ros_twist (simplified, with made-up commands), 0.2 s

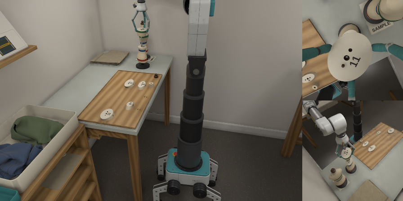R 416 -659 1115, -1 -1 -100, -91 -42 1, 84, tips 0 -51 199, 42 22 199, -41 21 199. Base. Camera 44 1159 1652, 15 -83 -55, -99 -16 -3

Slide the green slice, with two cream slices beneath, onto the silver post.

twist: {linear: {x: 0.000, y: -0.002, z: -0.005}, angular: {x: 0.00, y: 0.00, z: 0.00}}
gripper: {position: 0.069}
thumb: {thumb_x: 0.000, thumb_y: 0.000, thumb_z: 0.000}
index: {index_x: 0.000, index_y: 0.000, index_z: 0.000}
middle: {middle_x: 0.000, middle_y: 0.000, middle_z: 0.000}
cmd_vel: {linear: {x: 0.000, y: 0.000}, angular: {z: 0.00}}
